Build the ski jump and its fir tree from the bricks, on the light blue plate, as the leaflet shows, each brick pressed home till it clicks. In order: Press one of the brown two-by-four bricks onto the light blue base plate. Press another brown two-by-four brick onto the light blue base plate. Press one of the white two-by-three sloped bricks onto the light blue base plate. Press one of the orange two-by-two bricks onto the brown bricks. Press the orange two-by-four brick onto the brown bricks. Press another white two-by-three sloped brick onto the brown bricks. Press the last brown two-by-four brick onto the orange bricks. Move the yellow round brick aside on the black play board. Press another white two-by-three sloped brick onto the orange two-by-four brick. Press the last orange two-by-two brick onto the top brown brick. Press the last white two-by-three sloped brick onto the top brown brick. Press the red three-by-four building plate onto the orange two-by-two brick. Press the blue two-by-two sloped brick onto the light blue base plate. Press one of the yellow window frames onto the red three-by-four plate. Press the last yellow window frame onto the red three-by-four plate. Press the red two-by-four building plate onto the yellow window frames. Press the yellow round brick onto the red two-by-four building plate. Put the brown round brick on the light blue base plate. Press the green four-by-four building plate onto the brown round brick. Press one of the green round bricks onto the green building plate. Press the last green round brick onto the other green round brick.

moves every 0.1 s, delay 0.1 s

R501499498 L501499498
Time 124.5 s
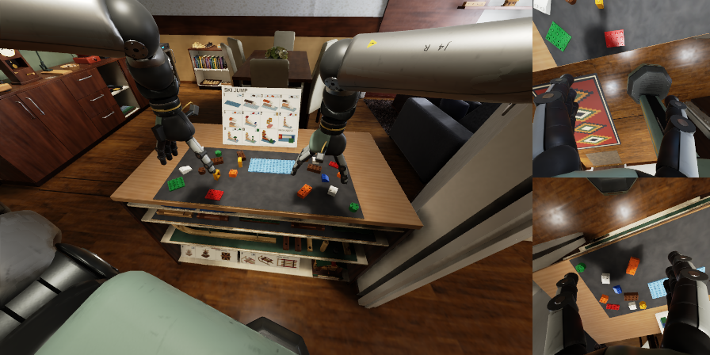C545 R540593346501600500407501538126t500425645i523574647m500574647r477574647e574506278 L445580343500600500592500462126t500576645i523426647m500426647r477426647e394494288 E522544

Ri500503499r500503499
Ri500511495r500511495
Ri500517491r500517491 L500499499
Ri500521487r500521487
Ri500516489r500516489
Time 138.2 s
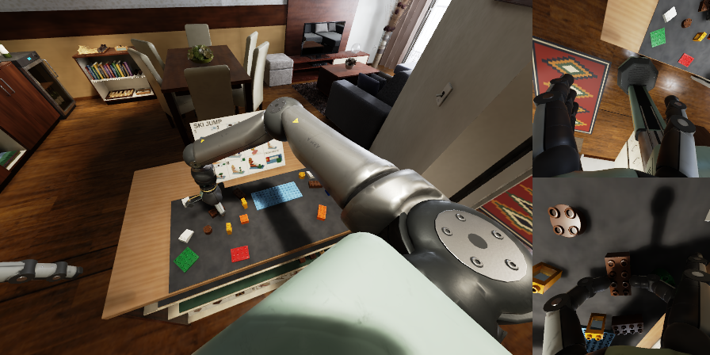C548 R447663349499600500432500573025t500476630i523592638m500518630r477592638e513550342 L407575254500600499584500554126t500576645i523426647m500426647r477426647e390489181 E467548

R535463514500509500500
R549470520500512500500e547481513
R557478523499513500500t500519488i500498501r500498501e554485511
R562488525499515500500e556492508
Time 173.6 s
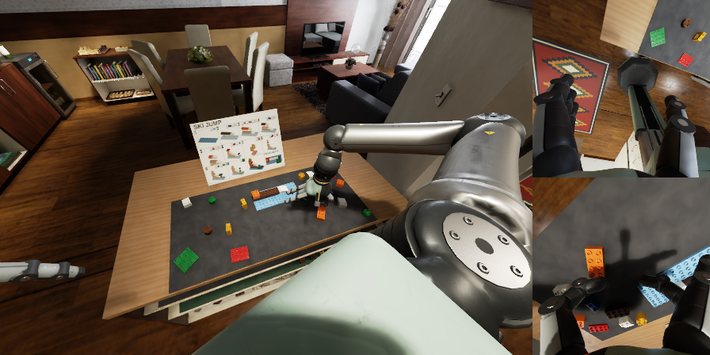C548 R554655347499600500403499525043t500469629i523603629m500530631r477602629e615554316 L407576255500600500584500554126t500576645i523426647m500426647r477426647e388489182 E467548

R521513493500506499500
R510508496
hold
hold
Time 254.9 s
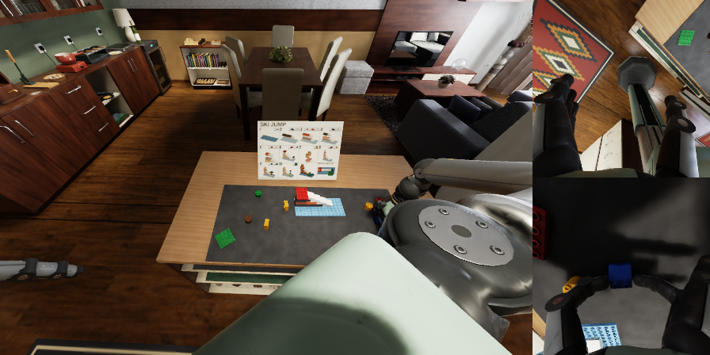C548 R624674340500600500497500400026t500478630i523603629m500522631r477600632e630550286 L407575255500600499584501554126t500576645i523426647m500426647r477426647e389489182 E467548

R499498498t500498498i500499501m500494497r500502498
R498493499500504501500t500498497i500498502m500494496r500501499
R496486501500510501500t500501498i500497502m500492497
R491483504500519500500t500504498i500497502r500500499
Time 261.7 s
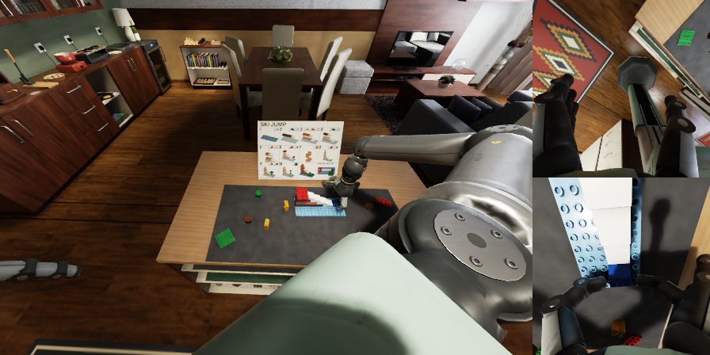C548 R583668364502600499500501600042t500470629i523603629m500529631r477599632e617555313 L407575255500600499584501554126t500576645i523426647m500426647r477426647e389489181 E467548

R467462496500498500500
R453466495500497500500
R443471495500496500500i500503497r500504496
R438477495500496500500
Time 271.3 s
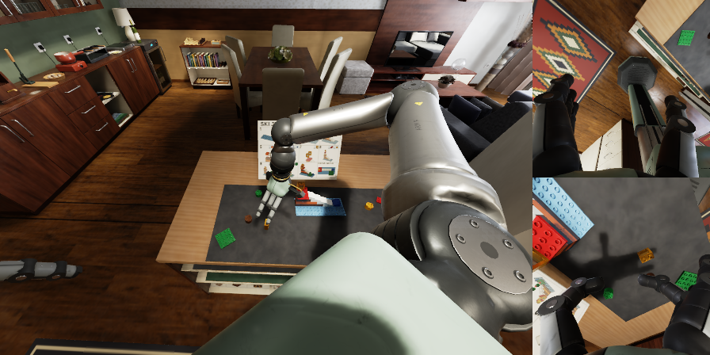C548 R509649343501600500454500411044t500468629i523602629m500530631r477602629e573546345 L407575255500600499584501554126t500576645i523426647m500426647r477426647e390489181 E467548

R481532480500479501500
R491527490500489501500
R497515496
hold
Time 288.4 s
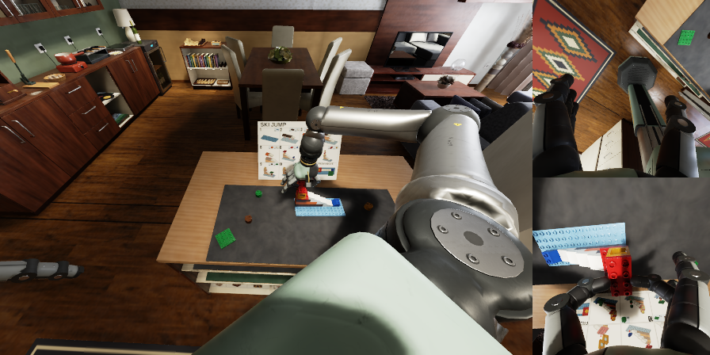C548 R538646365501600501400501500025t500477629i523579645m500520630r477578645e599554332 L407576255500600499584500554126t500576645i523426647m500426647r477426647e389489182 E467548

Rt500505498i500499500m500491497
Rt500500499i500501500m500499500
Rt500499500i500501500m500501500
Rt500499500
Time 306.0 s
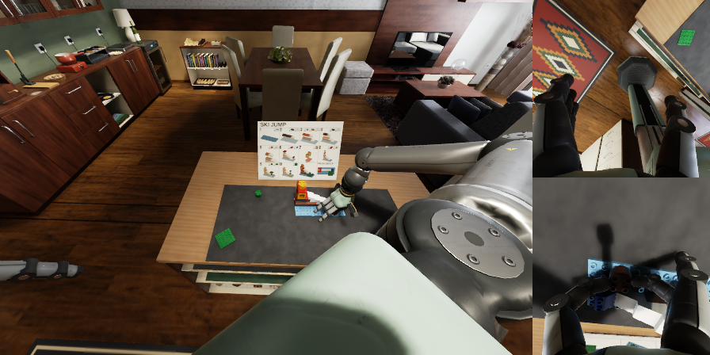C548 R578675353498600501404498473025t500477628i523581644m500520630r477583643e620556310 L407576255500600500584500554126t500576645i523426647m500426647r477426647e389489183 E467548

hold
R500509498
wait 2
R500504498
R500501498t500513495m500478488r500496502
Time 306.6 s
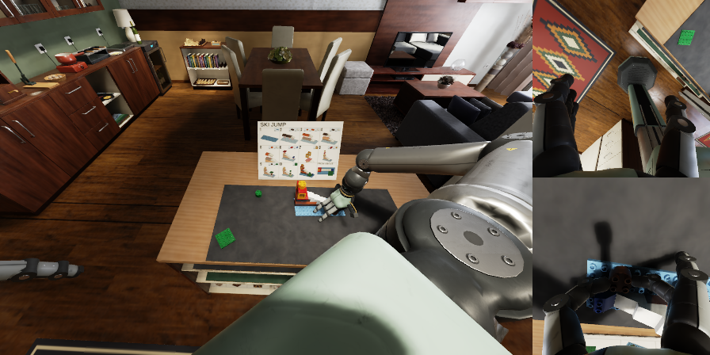C548 R578675353497600501404498473025t500477628i523581644m500520630r477584642e620556310 L407576255500600500584500554126t500576645i523426647m500426647r477426647e389489183 E467548

R500501498t500504498m500491497r500499501
R500501498t500500499m500499500r500501500
Rt500499500m500501500
hold
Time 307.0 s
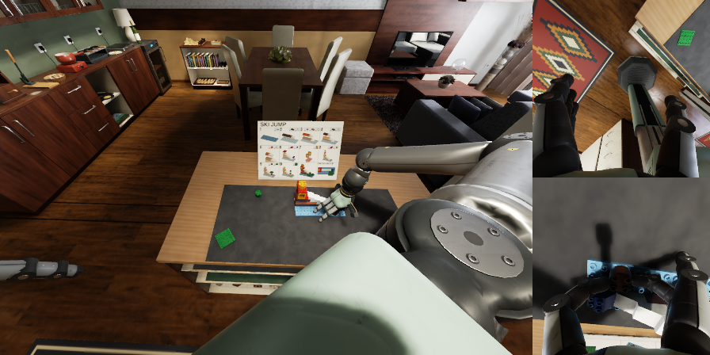C548 R578675352498600501404498473028t500475628i523581644m500521631r477584643e620556309 L407575255500600499584501554126t500576645i523426647m500426647r477426647e389489182 E467548

Rt500499499m500500499r500501499
Rt500497500m500502499r500501499
Rt500494501i500507496m500506499r500503498
Rt500495501i500512493m500506499r500506496
Rt500498501i500516489m500504500r500512492
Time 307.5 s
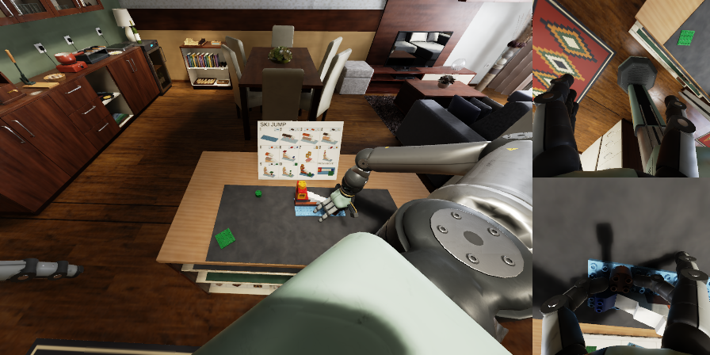C548 R579675352499600501404499473036t500472628i523584643m500525630r477585641e620556309 L407575255500600499584501554126t500576645i523426647m500426647r477426647e389489182 E467548

Ri500513490m500501500r500519486
Ri500510492r500516487
R499497499t500499500m500501500r500507494
R500487499t500496500m500504500
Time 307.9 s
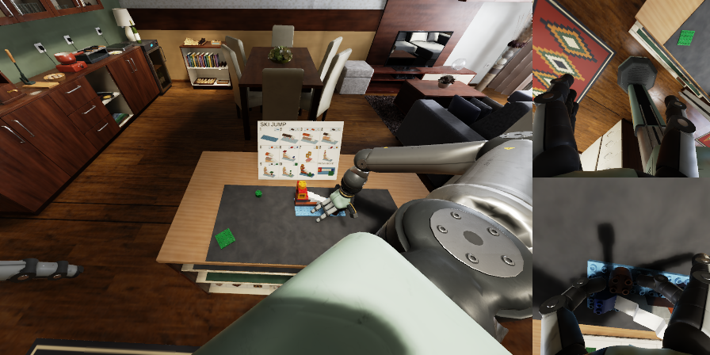C548 R579675351500600500404500473039t500471629i523600631m500528630r477604628e619556310 L407575255500600499584501554126t500576645i523426647m500426647r477426647e389489181 E467548

R499476498500499500500t500493505i500501499m500508505
R490468490500495500500t500492507m500508507
R479465482500489500500
R467471473500483499500
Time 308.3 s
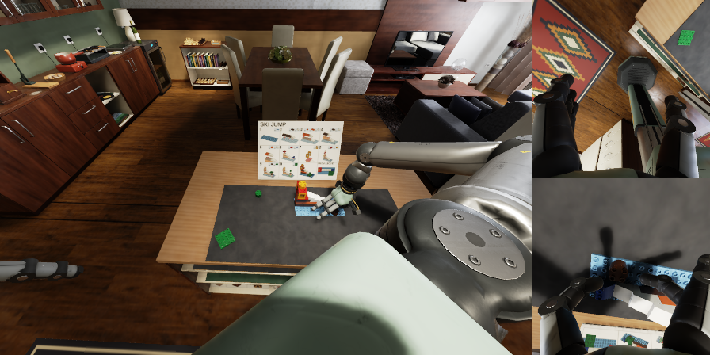C548 R575664349500600500405500468055t500464634i523602630m500536636r477601630e622555304 L407575255500600499584501554126t500576645i523426647m500426647r477426647e389489181 E467548

R457479466500478499500
R452487465500476499500
R448491465500475500500
R447494467500475500500
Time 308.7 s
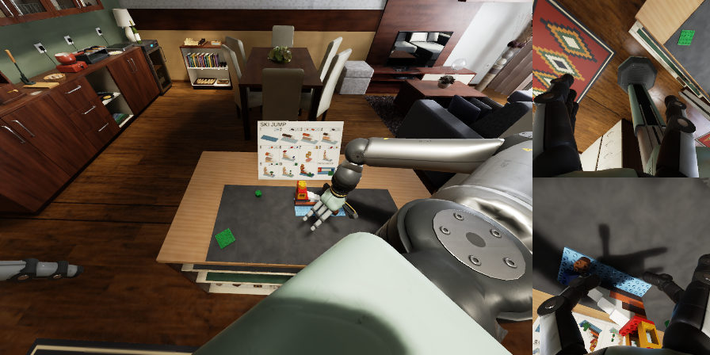C548 R556656336500600501421501438058t500462636i523602629m500537637r477601630e617554313 L407575255500600499584501554126t500576645i523426647m500426647r477426647e389489182 E467548

R447496469500474500500
R445498472500473500500e448502550
R444499476499474500500e438500550
R441500481499473500500
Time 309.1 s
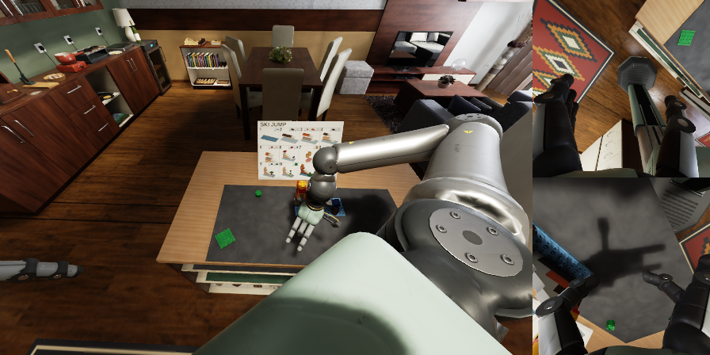C548 R529655322500600501456501410057t500462636i523602629m500537637r477601630e595555334 L407575255500600499584501554126t500576645i523426647m500426647r477426647e389489181 E467548

R440502485500473500500
R440504489500473500500
R440505493500473500500
R439505498500474500500e431501513
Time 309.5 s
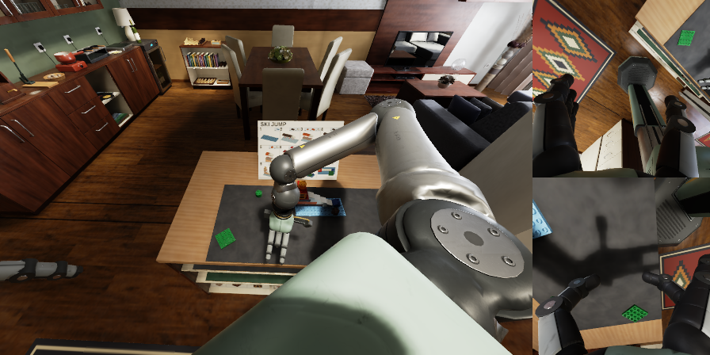C548 R502657318500600500496500400057t500462636i523602629m500537637r477601630e563557347 L407575255500600499584501554126t500576645i523426647m500426647r477426647e389489181 E467548

R440506501500475501500
R441508505500475501500
R442510507500476501500
R445511508500477501500
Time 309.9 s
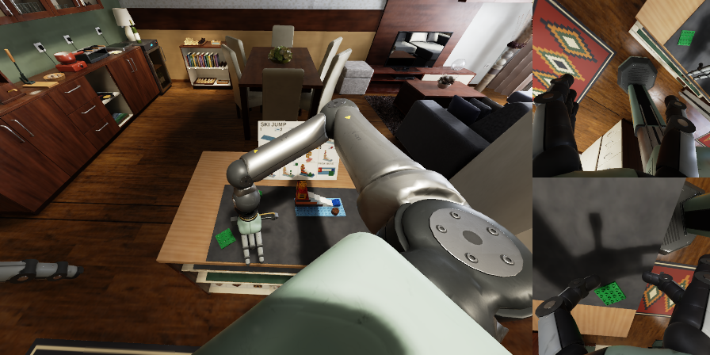C548 R479660319500600500529500404057t500462636i523602629m500537637r477601630e537559348 L407576255500600499584501554126t500576645i523426647m500426647r477426647e390489181 E467548

R452513507501480501500
R465514506501485501500
R478513504500490501500
R491508502
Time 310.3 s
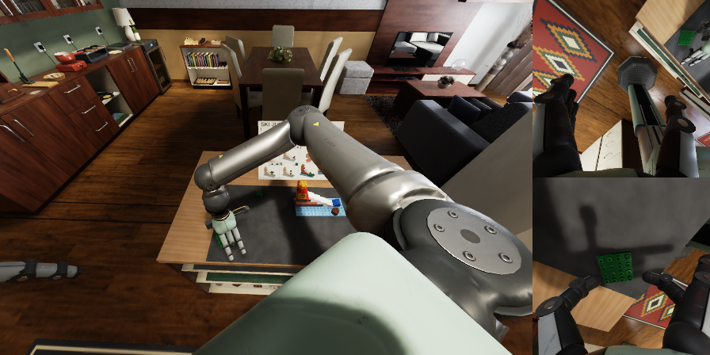C548 R461666322500600500554500416057t500462636i523602629m500537637r477601630e522562345 L407576254500600499584500554126t500576645i523426647m500426647r477426647e390489181 E467548

hold
hold
R501499500501500500500
hold
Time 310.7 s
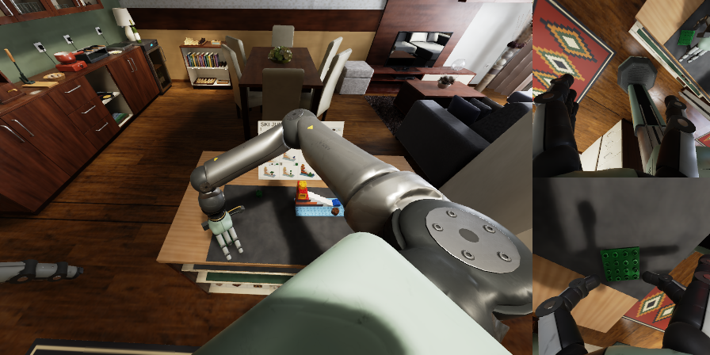C548 R459668323500600500556500417057t500462636i523602629m500537637r477601630e521562344 L407576254500600499584500554126t500576645i523426647m500426647r477426647e390489181 E467548

hold
R501505499e497500499
R501511498
R501515498499499500500
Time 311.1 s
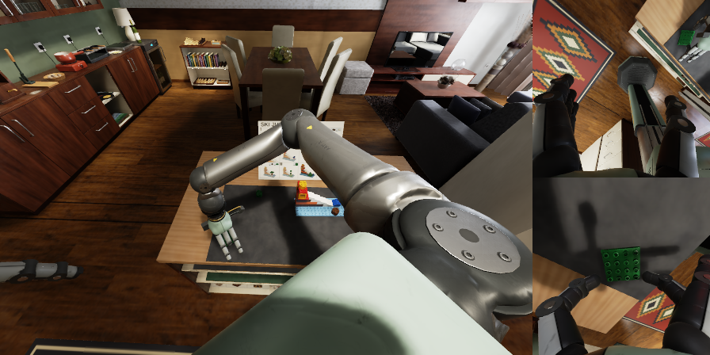C548 R459670323500600500556500417057t500462636i523602629m500537637r477601630e520563344 L407576255500600500584500554126t500576645i523426647m500426647r477426647e390489181 E467548

R501518499
R501515500
R501510499t500502497m500498498r500501499
R501504499t500506493m500495493
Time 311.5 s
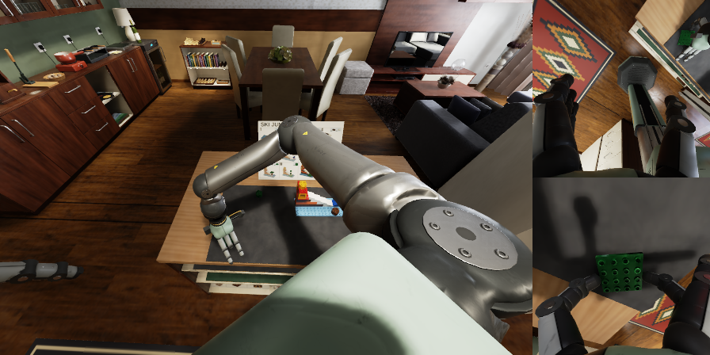C548 R459677322500600499556499417057t500462635i523602629m500537637r477601631e519567343 L407576254500600499584500554126t500576645i523426647m500426647r477426647e390489181 E467548

Rt500503498m500496500
Rt500504500i500497503m500494501r500499500
Ri500495504r500498501
Rr500498501
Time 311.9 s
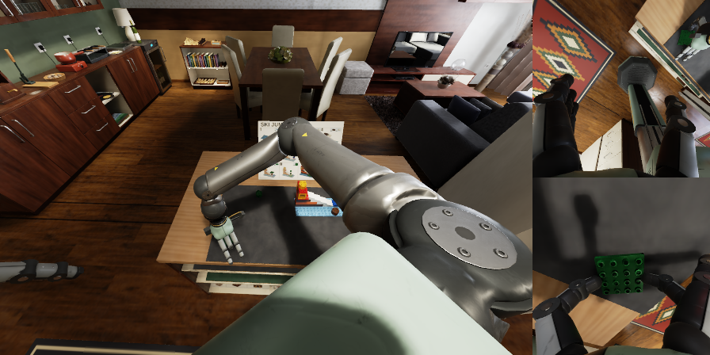C548 R459677322500600499556499417053t500464632i523601630m500535635r477598633e519567343 L407576255500600500584500554126t500576645i523426647m500426647r477426647e389489181 E467548

Rt500503500i500497503m500494499
Rt500505498i500495504m500493498r500502499
R502500500i500494504m500492498r500502499
R506491499501499500500t500506498i500496503m500491498r500501499
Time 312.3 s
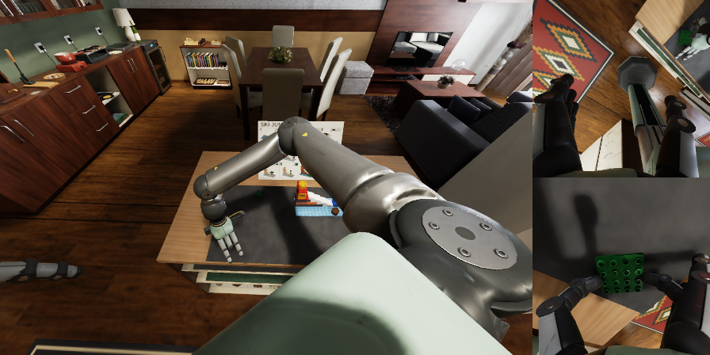C548 R459677322500600499556499417052t500464633i523594636m500534635r477595635e519567343 L407576255500600499584500554126t500576645i523426647m500426647r477426647e390489181 E467548

R514481497501498500500t500507498i500496503m500490498r500499501
R530476494500494501500i500495503m500489497r500498501
R547477491500490501500
R558481491500488500500t500508497i500496502m500487496r500499501
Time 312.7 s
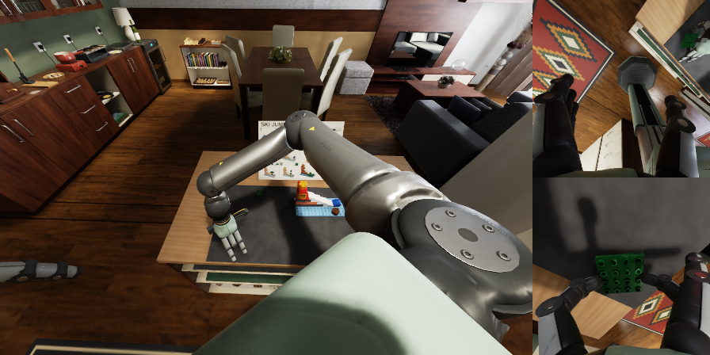C548 R468669321500600500562500421052t500465633i523589639m500534635r477592638e531561347 L408576254500600499584500554126t500576645i523426647m500426647r477426647e390489181 E467548

R563485491500487500500t500509497i500495503m500486496r500494504e552486507
R565489493500487500500i500494503m500485496e557488503
R564491496500486500500t500507497i500494503m500490497r500496503e562491498
R564492499500486499500i500495502r500497502e566493493
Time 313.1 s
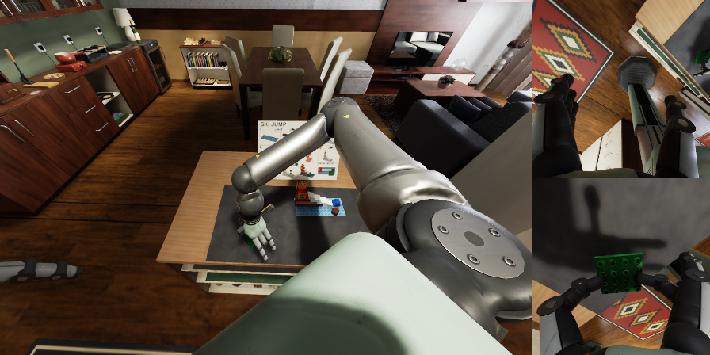C548 R495663318499600500576501435044t500467631i523583643m500529634r477588641e557556348 L407575255500600499584500554126t500576645i523426647m500426647r477426647e389489181 E467548

R564494503500486499500i500496502r500499501e570492486
R565495508500486500500r500501499
R564496513501486500500
R562498517501485500500
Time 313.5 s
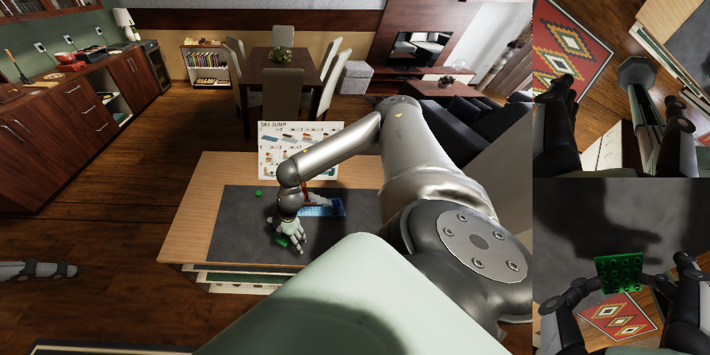C548 R523660320499600500588501453045t500467631i523579645m500530634r477587642e591554337 L407576255500600500584500554126t500576645i523426647m500426647r477426647e389489181 E467548

R560498523501485500500
R559499528501485499500
R557500531501486499500
R555502534501486499500
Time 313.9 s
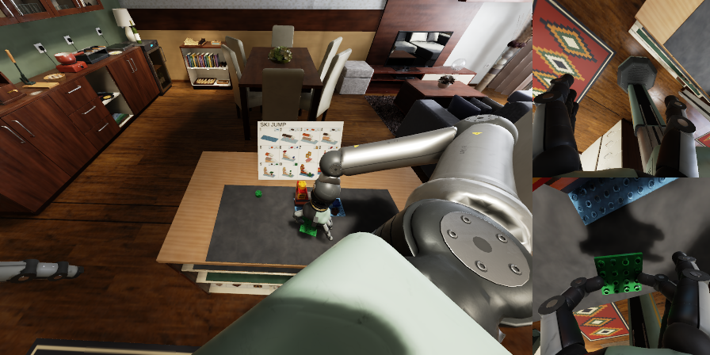C548 R553660333499600500597501476045t500467631i523578645m500530634r477584643e616555314 L407576255500600499584500554126t500576645i523426647m500426647r477426647e389489182 E467548

R553504535501486499500
R550506534501487500500
R544509532501488500500
R531514523501491499500
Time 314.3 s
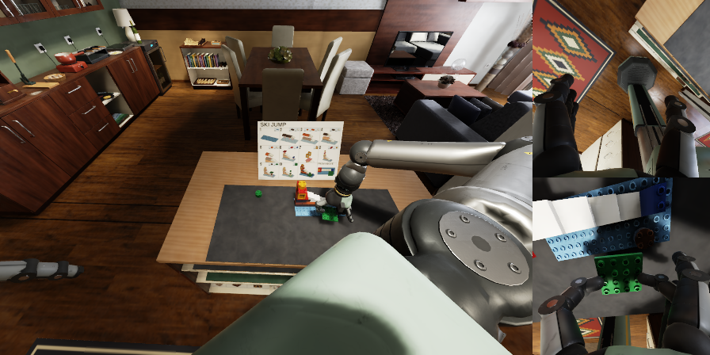C548 R575663348499600499600501496045t500467631i523578645m500530634r477584643e623555304 L407576255500600499584500554126t500576645i523426647m500426647r477426647e389489182 E467548

R516515513501495499500
R507509505
hold
hold
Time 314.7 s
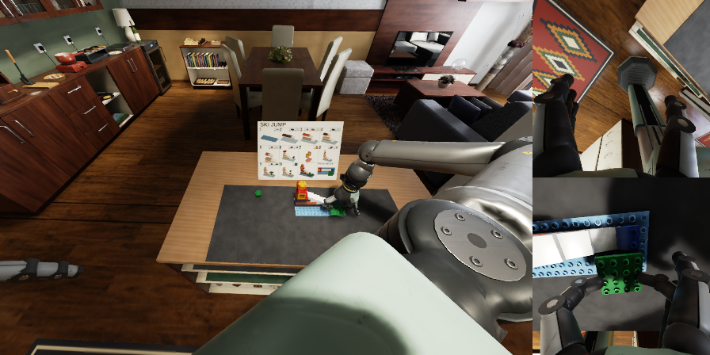C548 R580668351500600500600500500045t500467631i523578645m500530634r477584643e622555305 L407576255500600499584501554126t500576645i523426647m500426647r477426647e389489181 E467548

hold
hold
hold
R499500499
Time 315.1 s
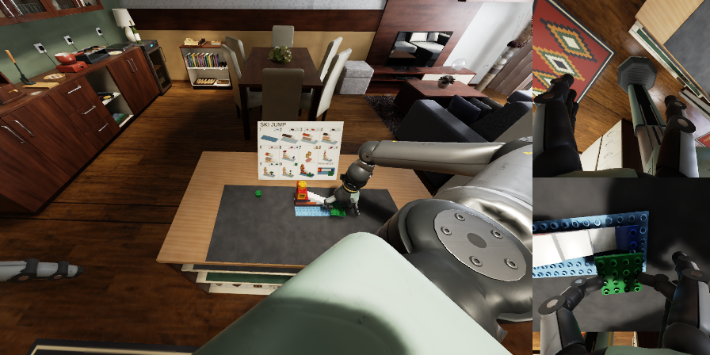C548 R580668351500600500600500500045t500467631i523578645m500530634r477584643e622555305 L407576255500600499584501554126t500576645i523426647m500426647r477426647e389489182 E467548

R498500498
hold
hold
hold
R499499499499499495500
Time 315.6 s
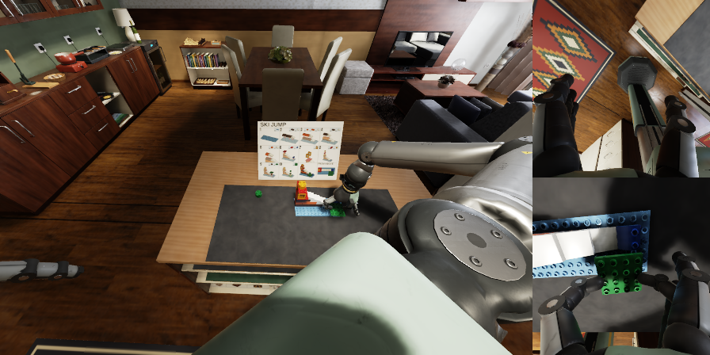C548 R579668351500600500600500500045t500467631i523578645m500530634r477584643e622555306 L407576255500600499584501554126t500576645i523426647m500426647r477426647e389489182 E467548

R498500499498499490500
R497501500
R498502500
R500501499500500499500
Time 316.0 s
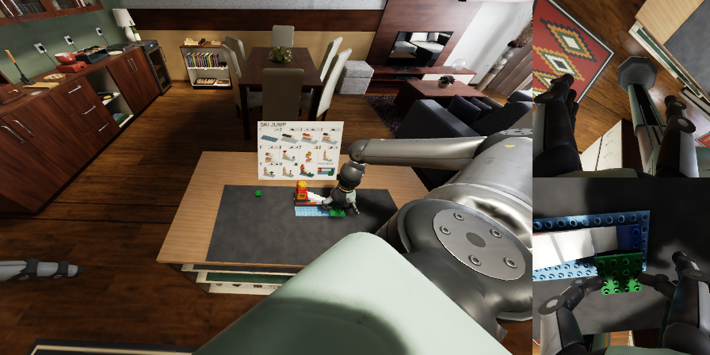C548 R579668351509600498600491501045t500467631i523578645m500530634r477584643e618555311 L407576255500600499584501554126t500576645i523426647m500426647r477426647e389489181 E467548

R500501499
hold
hold
hold
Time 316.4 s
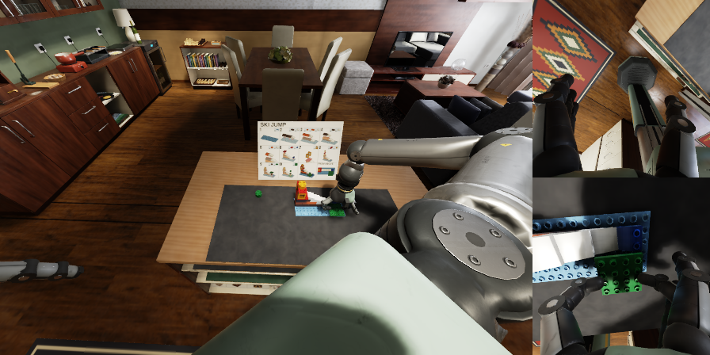C548 R578669352510600498600490501045t500467630i523578645m500530634r477584643e617555313 L407576255500600500584500554126t500576645i523426647m500426647r477426647e389489182 E467548

R500500500
R501500500
hold
R501500500m500489495
